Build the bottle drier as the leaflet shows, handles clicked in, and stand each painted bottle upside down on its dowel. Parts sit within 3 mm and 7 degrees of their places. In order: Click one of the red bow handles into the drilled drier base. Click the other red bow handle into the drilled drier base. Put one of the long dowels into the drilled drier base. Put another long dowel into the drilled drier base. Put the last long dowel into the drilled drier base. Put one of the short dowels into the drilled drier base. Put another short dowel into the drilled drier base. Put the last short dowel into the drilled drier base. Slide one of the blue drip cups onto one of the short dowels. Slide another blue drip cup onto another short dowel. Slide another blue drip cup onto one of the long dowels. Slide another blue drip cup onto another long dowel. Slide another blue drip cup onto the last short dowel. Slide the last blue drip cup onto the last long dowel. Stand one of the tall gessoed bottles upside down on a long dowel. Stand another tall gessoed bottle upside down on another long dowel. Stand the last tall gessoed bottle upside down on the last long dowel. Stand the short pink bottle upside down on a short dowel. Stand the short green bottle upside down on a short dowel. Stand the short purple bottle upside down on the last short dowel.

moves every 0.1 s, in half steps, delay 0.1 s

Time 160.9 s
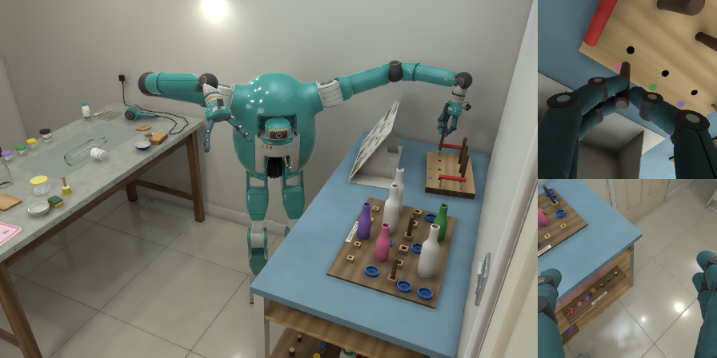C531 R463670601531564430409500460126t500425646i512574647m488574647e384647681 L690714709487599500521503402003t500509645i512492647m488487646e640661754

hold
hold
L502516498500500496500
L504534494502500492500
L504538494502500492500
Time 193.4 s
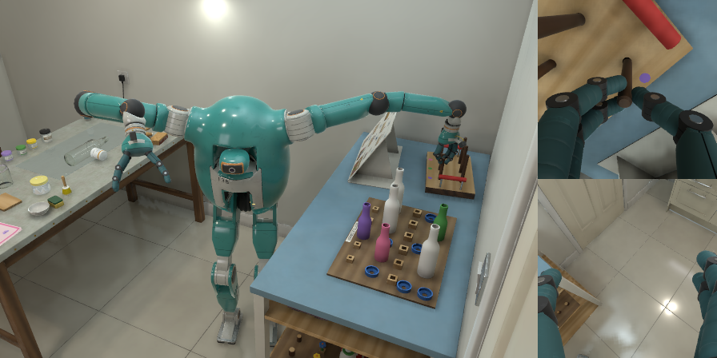C531 R405670538519564426403500475126t500425646i512574647m488574647e340647631 L676727668499600509407503462003t500512645i512491647m488491646e603666671

L500512500
hold
hold
hold
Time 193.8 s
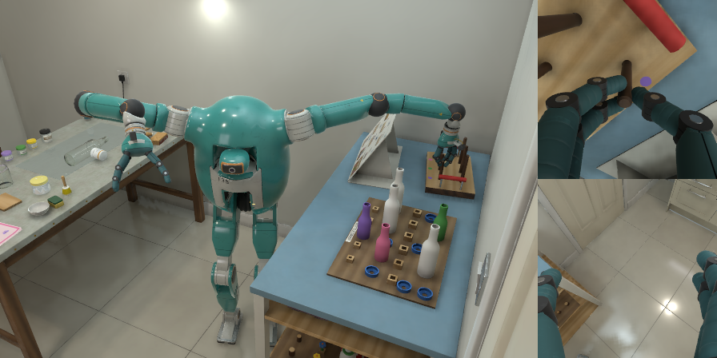C531 R405670538519564426403500475126t500425646i512574647m488574647e340647631 L676730668499600509407503462003t500512645i512491647m488491646e603667671

L500508500
L500516500t500496498i500504498m500502499
L500512500t500499500i500501500m500501500
L500504500t500501500i500499500m500499500
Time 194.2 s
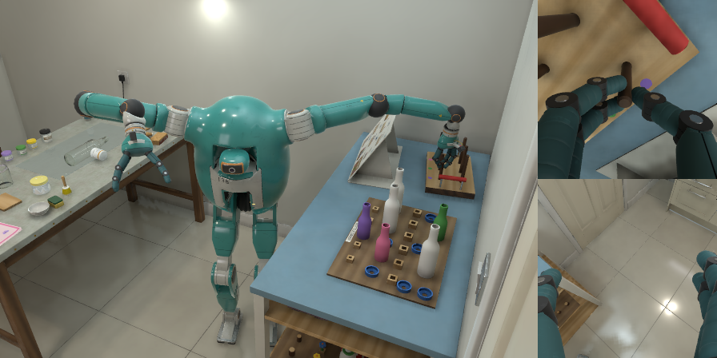C531 R405670538519564426403500475126t500425646i512574647m488574647e340647631 L676732668499600509407503462004t500512645i512491647m488491646e603668671

Lt500502500i500498500m500498500
Lt500503500i500497500m500496500
Lt500504500i500496500m500495500
Lt500511500i500488500m500487500
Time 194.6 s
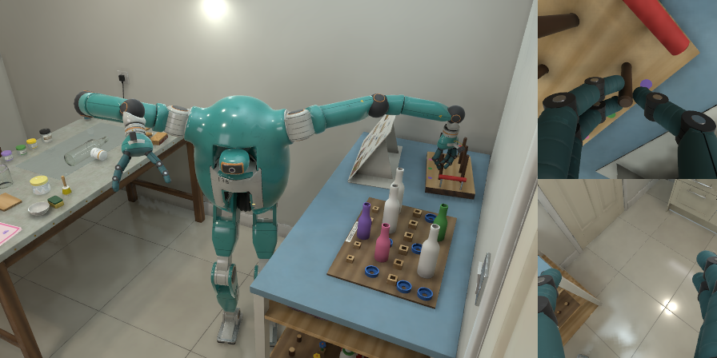C531 R405670538519564426403500475126t500425646i512574647m488574647e340647631 L676732667499600509407503462009t500515646i512488647m488489647e603668671

Lt500508500m500490500
Li500492500
Lm500497500
L500496500t500501500
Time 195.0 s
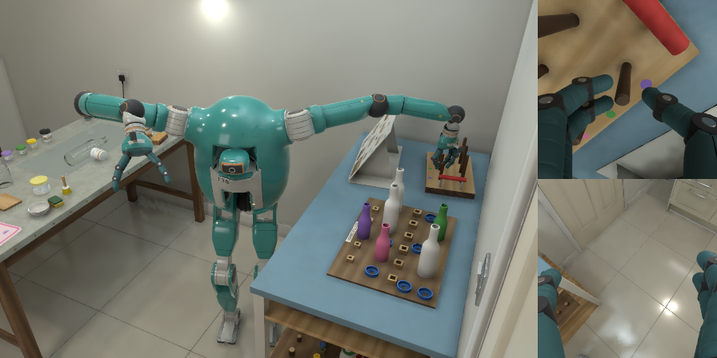C531 R405670538519564426403500475126t500425646i512574647m488574647e340647631 L676732668499600509407503462028t500523646i512478647m488478647e603668671

L500478500
L500460500t500504500i500497500m500496500
L500458498500496500500t500512500i500488500m500488500
L500464496500490500500t500513500i500487500m500487500
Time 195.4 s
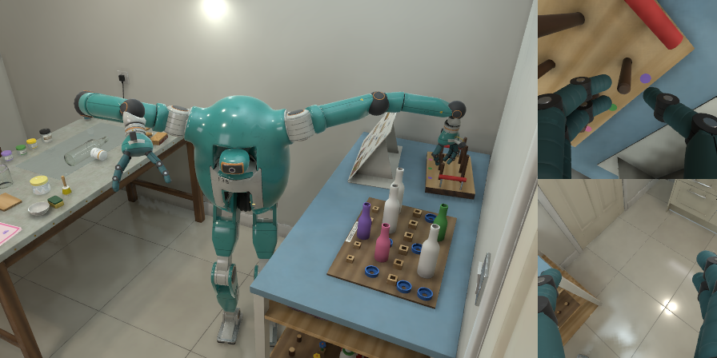C531 R405670538519564426403500476126t500425646i512574647m488574647e340647631 L677727668499600509408503462033t500525646i512476647m488476647e603666671

L496468486498476500500t500509500
L491470471496462500500
L484468443497454506500
L475466422497454510500
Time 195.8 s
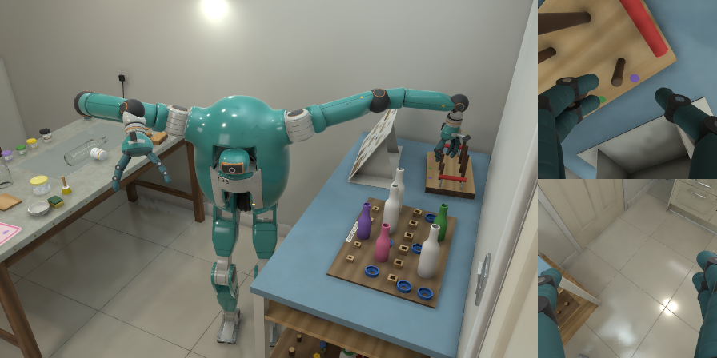C531 R405670538519564426403500475126t500425646i512574647m488574647e340647631 L675719663497600507418502443055t500536646i512464647m488465647e603662669

L470468407495458513500
L467472405496462515500
L467474403498464514500
L465476403499466512500
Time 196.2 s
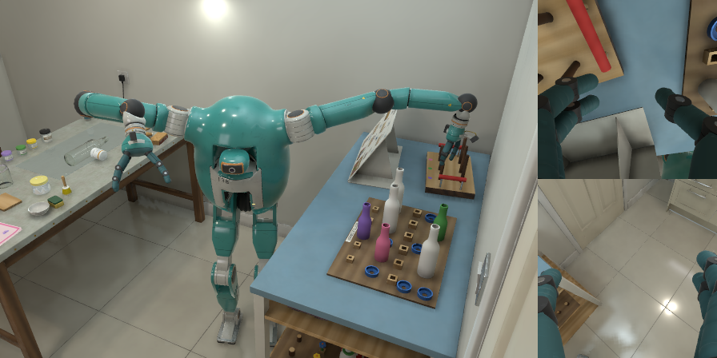C531 R405670538519564426403500476126t500425646i512574647m488574647e340647631 L669713645487599503437494422055t500536646i512464647m488464647e604659660

L463476401499468512500
L463478403501468512500
L461480404503466512500
L459480402503464510500
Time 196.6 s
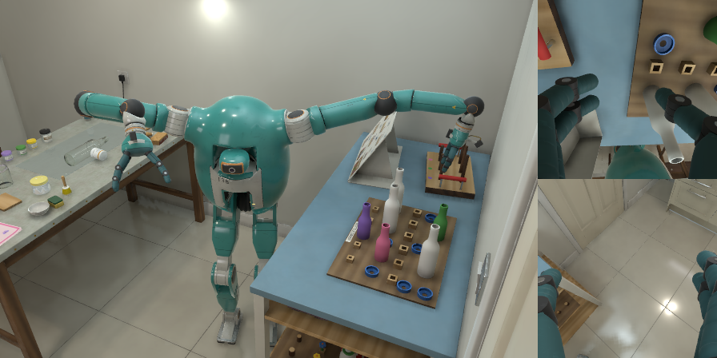C531 R405670538519564426403500476126t500425646i512574647m488574647e340647631 L660707621477597499462490408055t500536646i512464647m488464647e605657650

L459480402505464508500
L459478404505462508500
L457480404507458507500
L455480404509456505500
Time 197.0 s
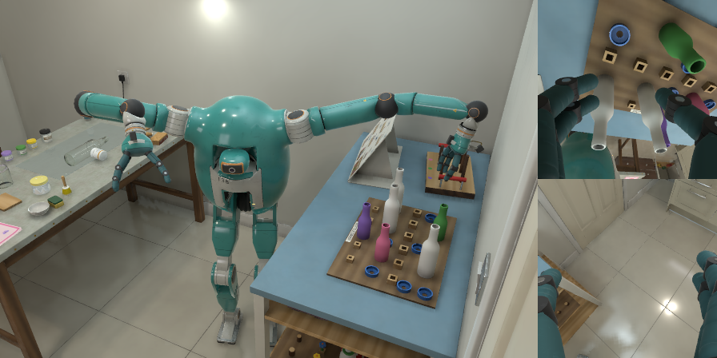C531 R405670538519564426403500476126t500425646i512574647m488574647e340647631 L651702599472596495491492401055t500536646i512464647m488464647e604656641

L453480405510454503500
L451480405512450503500
L449480405512446501500
L450482407514444498500
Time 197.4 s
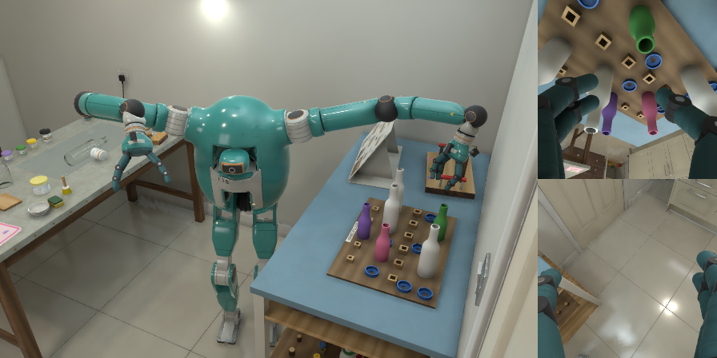C531 R405670538519564426403500476126t500425646i512574647m488574647e340647631 L641698578472596494527501404055t500536646i512464647m488464647e603655632

L450482409514440496500e485490453
L448484407514436496500
L448484411513434494500
L448488415515434494500
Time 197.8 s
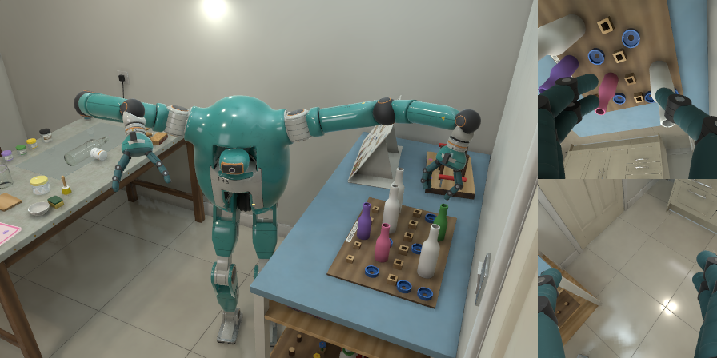C531 R405670538519564426403500476126t500425646i512574647m488574647e340647631 L630694558478597493567510426055t500536646i512464647m488464647e600654622

L449490417513434493500
L451494421509434493500
L454498427507432491500
L454502431507432491500
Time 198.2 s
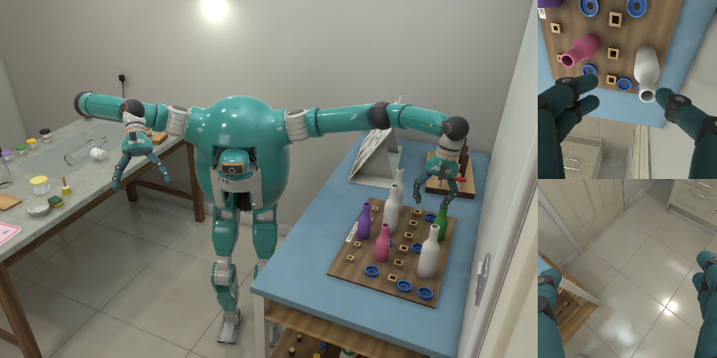C531 R405670538519564426403500476126t500425646i512574647m488574647e340647631 L619692540487599493594510469055t500536646i512464647m488464647e594652609

L455508435507432491500
L457512436505432491500
L461518442503432492500
L462526446501434492500
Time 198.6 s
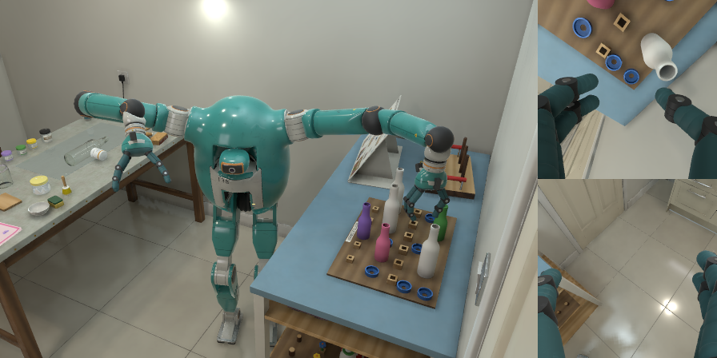C531 R405670538519564426403500476126t500425646i512574647m488574647e340647631 L610694526497600494598504520055t500536646i512464647m488464647e586652598

L464536450499432492500
L469548453497432492500e473510473
L474566463495434492500e486514481
L479580470493438495500
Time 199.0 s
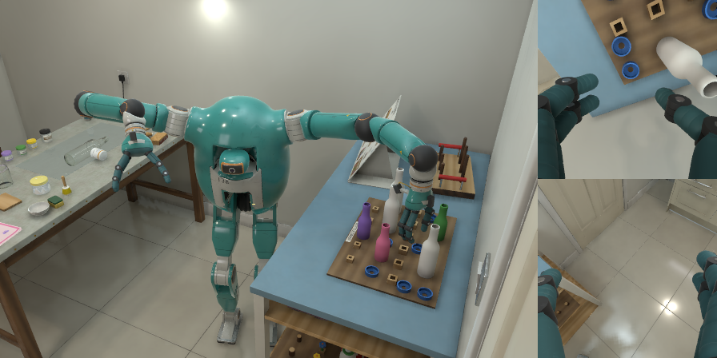C531 R405670538519564426403500476126t500425646i512574647m488574647e340647631 L603701516505600495580499561055t500536646i512464647m488464647e579654590

L488592483494454497500
L495604494496472500500
L500594500
L500578502498496500500
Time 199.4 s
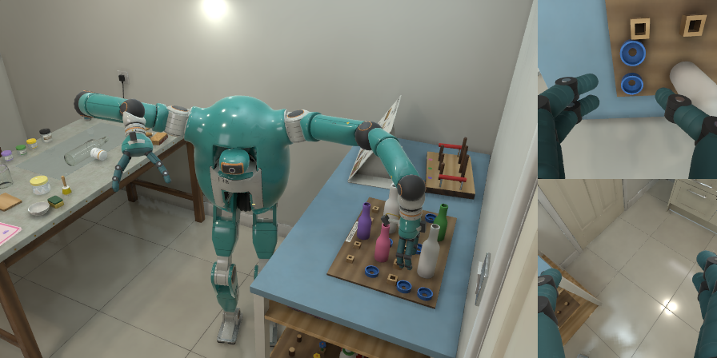C531 R405670538519564426403500475126t500425646i512574647m488574647e340647631 L600724512510599494553500585055t500536646i512464647m488464647e579660588

L500558500
L500540500
L500522500
L500510500
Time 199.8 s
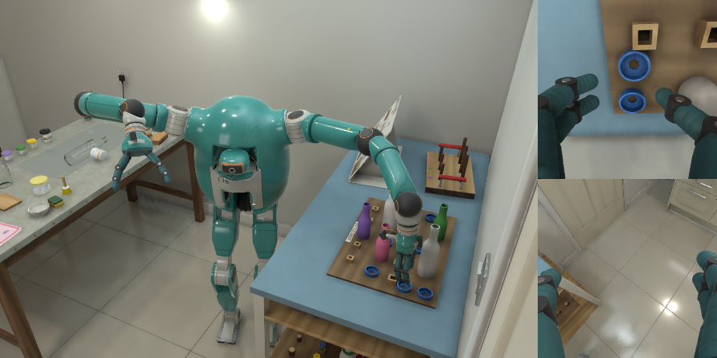C531 R405670538519564426403500475126t500425646i512574647m488574647e340647631 L600736512511599494552500585055t500536646i512464647m488464647e581666588

hold
hold
hold
L503518508
L504538516
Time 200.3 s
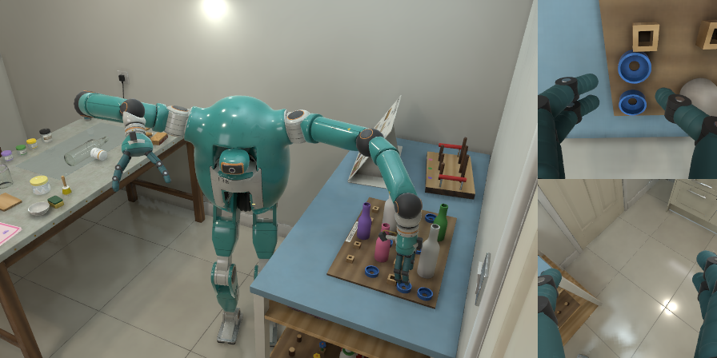C531 R405670538519564426403500475126t500425646i512574647m488574647e340647631 L600736512510599493552500585055t500536646i512464647m488464647e581666588

L506548513
L503548506
L498544500
L498532500
